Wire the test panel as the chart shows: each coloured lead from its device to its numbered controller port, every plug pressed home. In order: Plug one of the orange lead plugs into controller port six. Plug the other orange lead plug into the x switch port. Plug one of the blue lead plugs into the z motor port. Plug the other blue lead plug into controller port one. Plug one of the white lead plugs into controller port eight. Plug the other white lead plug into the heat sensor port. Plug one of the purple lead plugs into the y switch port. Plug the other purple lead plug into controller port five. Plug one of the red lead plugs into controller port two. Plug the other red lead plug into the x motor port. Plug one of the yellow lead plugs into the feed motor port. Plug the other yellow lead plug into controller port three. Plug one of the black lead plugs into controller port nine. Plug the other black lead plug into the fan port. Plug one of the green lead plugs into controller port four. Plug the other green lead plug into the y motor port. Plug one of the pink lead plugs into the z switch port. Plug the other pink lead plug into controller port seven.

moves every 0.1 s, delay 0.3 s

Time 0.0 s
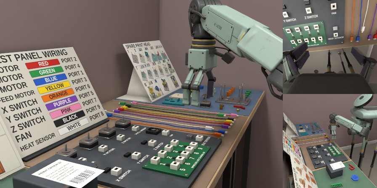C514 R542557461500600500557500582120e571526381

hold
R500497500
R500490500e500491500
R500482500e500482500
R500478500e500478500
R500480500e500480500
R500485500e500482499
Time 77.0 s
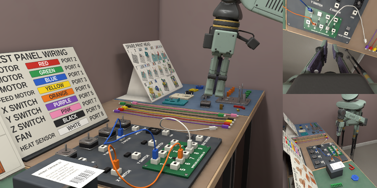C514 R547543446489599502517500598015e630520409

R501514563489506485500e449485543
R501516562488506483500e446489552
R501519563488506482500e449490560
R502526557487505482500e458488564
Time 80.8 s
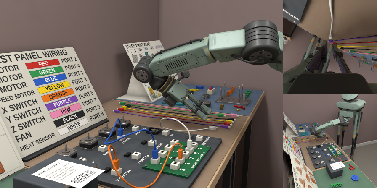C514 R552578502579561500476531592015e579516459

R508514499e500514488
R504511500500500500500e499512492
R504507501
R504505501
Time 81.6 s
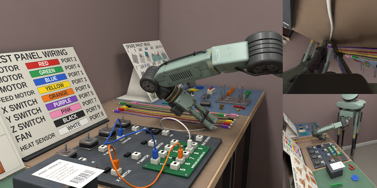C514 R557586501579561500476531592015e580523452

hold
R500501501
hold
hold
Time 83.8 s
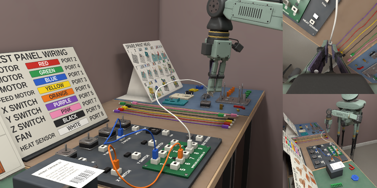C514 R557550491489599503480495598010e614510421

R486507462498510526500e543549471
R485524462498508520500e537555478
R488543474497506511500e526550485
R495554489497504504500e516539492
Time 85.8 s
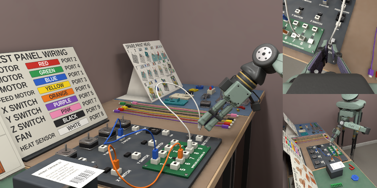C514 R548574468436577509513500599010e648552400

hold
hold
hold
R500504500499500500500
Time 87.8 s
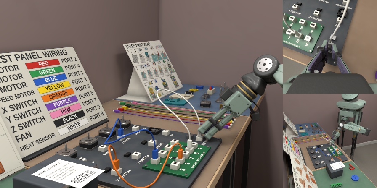C514 R548581468434575507512501599010e649556400

R499506500
R499503500
R500501500
hold
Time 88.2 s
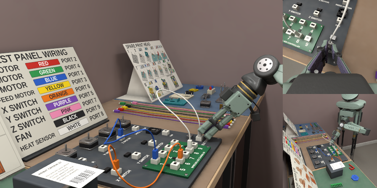C514 R548581468434575508512501599010e650557400

hold
hold
hold
R500501500500500499510
R500501500500500499508
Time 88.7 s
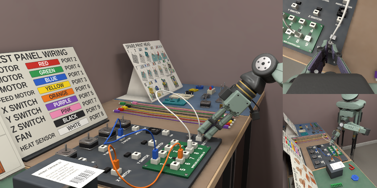C514 R548581468436576508512500599010e649556400

hold
hold
hold
R502497500499500497500
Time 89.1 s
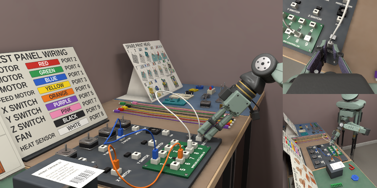C514 R548581468436577508512500599018e649555400

R505492499498500491500
R509486499498500484500
R513480498498499479500e476458506
R516472498497499474500e472449510
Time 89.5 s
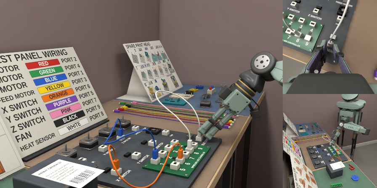C514 R549580468439579507512501599018e648554400

R518464498496500471500
R515452500497503477500
R509443501498506488500
R499442507498510495500e482466517
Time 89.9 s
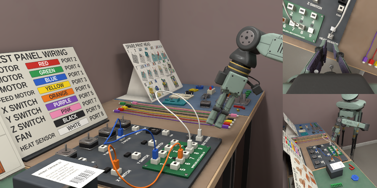C514 R555570467469595503512501599018e638537402

R486450516498514498500e473469522
R472469529497520499500e460481525
R462493539498526500500e452495527
R459505541498531502500
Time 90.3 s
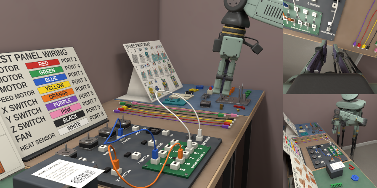C514 R557546469485599502523502597018e628520409

R463508537498533504500
R467507534497535505500
R470507531497535505500e471509521
R471507529497534505500e475509520
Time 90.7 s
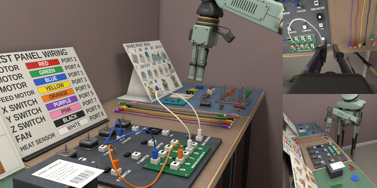C514 R541542485486599504560505580018e609516421

R472506528498534506500e477510519
R474507527498534507500e479510518
R475507525497534508500e482510517
R475506524496534508500e484509517
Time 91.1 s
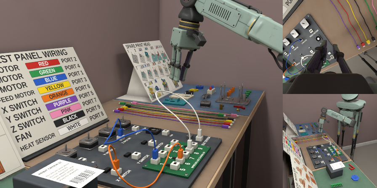C514 R529544498483598508591512539018e596520431

R475506525496533509500e484509518
R476506525496533510500e486509516
R476506524496533510500e487509516
R476505524496533510500e488509516
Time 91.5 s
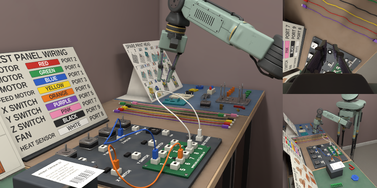C514 R518547509479597514597523489018e587524439

R476506525496532511500e489508516
R475506525496531513500e490508515
R475506525495531513500e490507517
R474507527495531514500
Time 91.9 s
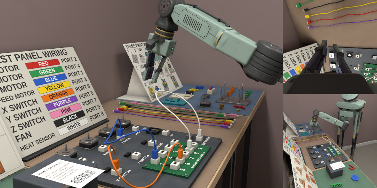C514 R507549521474594520575533442018e581528447

R473509528495530516500
R471515529495530518500
R471522528496528519500
R474530524498524521500e496528499
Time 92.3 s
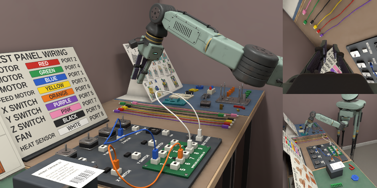C514 R496552532467590527532538414018e576531455

R478538520501522525500e503537483
R485537512504517525500
R491532506505511523500
R496525503505507518500
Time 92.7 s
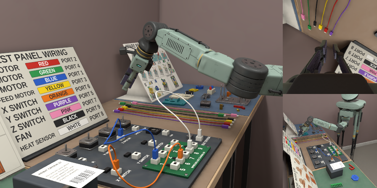C514 R484562544454580539484536408018e572540460

R499518501504505513500
R499512500502503509500
R499507500501502505500
hold
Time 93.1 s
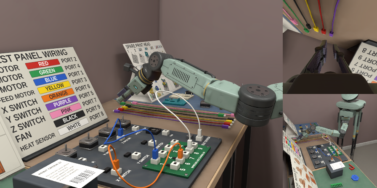C514 R481575547440561551460532414018e576557451

hold
hold
hold
hold
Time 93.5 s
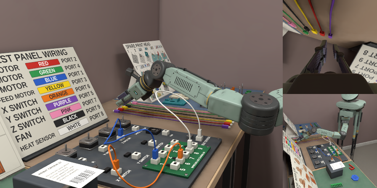C514 R480578547437556554455530416018e578562448

R499503502501499500500
R497507505
R495511508500499500500
R494514509500498501500
R496513507
R498511502
R497507501
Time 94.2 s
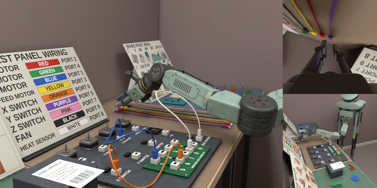C514 R479581549437556553456531416018e577564450

R496505502
hold
R500501500
R500501500500500500488
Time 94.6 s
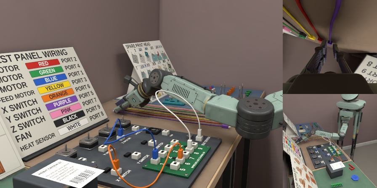C514 R477585551436556553457531415018e577567452

hold
hold
hold
hold
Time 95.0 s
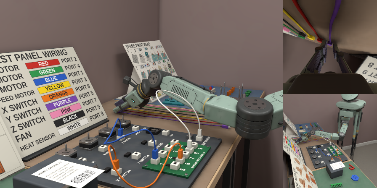C514 R477586551436555553457531415017e577567453

hold
hold
hold
hold
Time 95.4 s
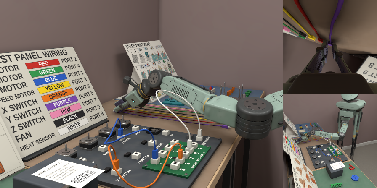C514 R477586551436555553457531415013e577567453

hold
R497493500497500496500
R494482501494500493500
R493468500493500492500
R495460495493499492500
R502454481496495490500
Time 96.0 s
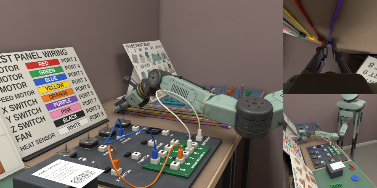C514 R477585551437557552458531415013e576565454

R508450468499490489500e504460492
R511451461504484488500
R512454460507478487500
R512460459510474486500
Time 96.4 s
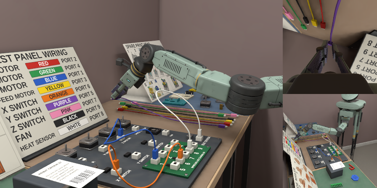C514 R475568548444570545464528411013e572550459

R512468458511472486500e511477485
R511477456512470487500e513483481
R510485457513470489500e512491480
R508492458514470490500e513496479
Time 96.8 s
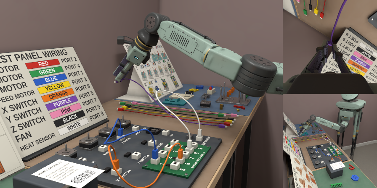C514 R480548530446577535499541409013e576536453

R508496458514470490500e514497479
R509499459514470491500
R508500461514470492500
R508500461515470493500
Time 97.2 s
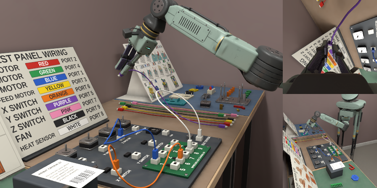C514 R485540512446580526545554429013e581531444

R508500462515470494500e513502482
R508500461515470494500e516501481
R508500461516470495500e515503482
R508500461516470496500e516504482
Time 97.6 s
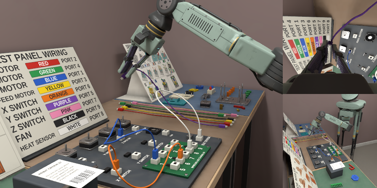C514 R489540494445581519576558470013e587532435

R508500459516469496500
R509500459517471496500
R509500457517471496500
R509500453517470497500e520504483
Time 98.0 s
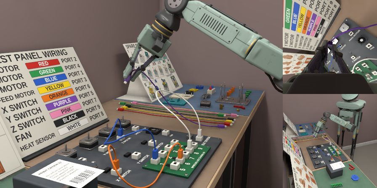C514 R492540476444582513582553522013e594534427

R510502452517471498500
R511510447518471498500
R511522449518473497500
R507539465517475497500e518529486
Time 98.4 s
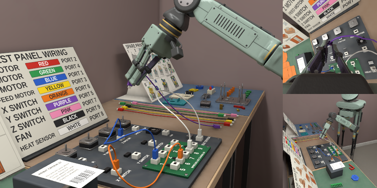C514 R496540457443582509564537567013e602536420

R503552483516477498500
R501552494511484499500
R501545498506491499500e510528496
R500532500
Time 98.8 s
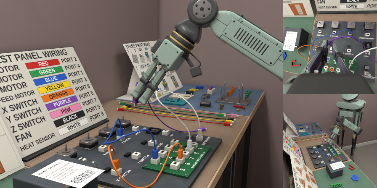C514 R501550437443582508530512595013e611546412

R500522501
R500513500500500500500
R501508500
hold
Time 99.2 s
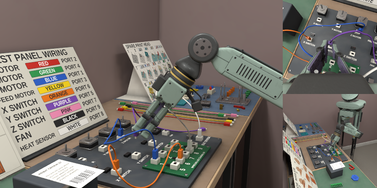C514 R501569435443582507514501599013e615559410

hold
hold
hold
hold
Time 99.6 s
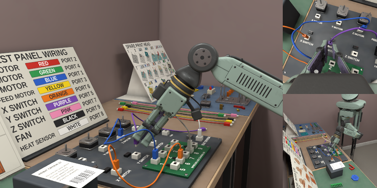C514 R501573435443582507514501599013e616562410

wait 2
R499505500500498500500
R499509501501497500500
R500510502501497500500
R500508501
R500506500
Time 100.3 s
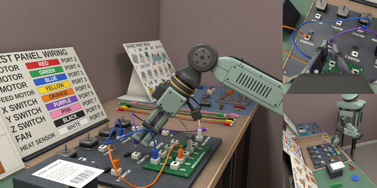C514 R501574435443582507513501599013e616562411

R500505500
R500505500
R500505500
R500507500
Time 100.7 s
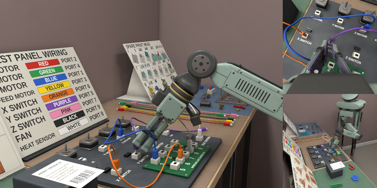C514 R501578436443582506510500599013e616564411

R499510501
R499513501e501503500
R498515501e500501500
R498515500
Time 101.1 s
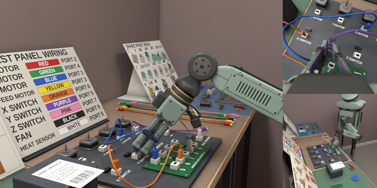C514 R501579436442581506510500599013e617566411

R497514500
hold
hold
R498510500
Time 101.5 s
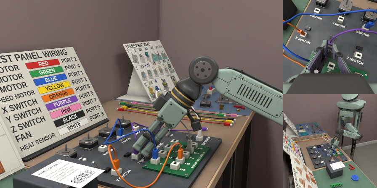C514 R501580436441580506510500599013e617566410

R499506500
R499503500
R499502500
R499501500
hold
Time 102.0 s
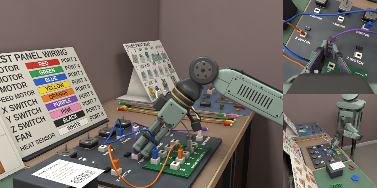C514 R501580436441581506510500599013e617566410

hold
R500501500500500500510
R500501500500500500508
hold
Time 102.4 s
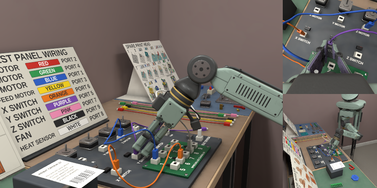C514 R501580436442581506510500599013e617566411

hold
R501497500499499497500
R504492499499500492500
R509484499499500485500
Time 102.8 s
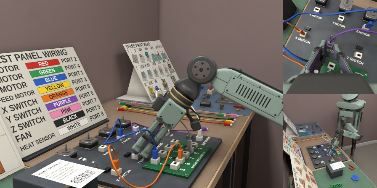C514 R501581436442582506510500599021e617566411

R514476498498500478500
R516464499497500475497
R518453499497500475500e470438524
R515443501498499481500e483428524
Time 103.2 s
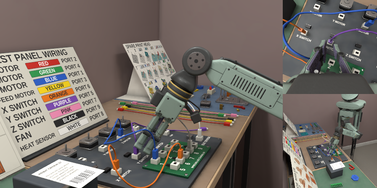C514 R503577435453588505510500600021e612559412

R509437502499498491500e490435523
R510446515500497495500e495457519
R518468536501495494500e501471512
R525491551500492491500e502481508
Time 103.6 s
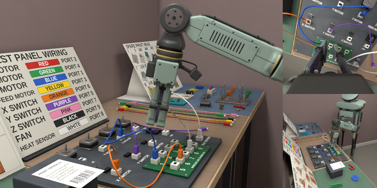C514 R510558435485599502509500600018e601533421

R528506556500488488500e495492509
R529514560500484484500e489491515
R528517559499483481500e484490521
R528517559498483478500e480491527
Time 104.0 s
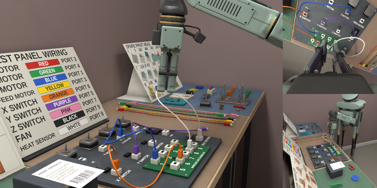C514 R517542448494600501501499600018e601518427

R528520558497483476500e479490531
R526527554496485475500e480493532
R525538547497489475500e476504530
R520545536498493475500e477512527
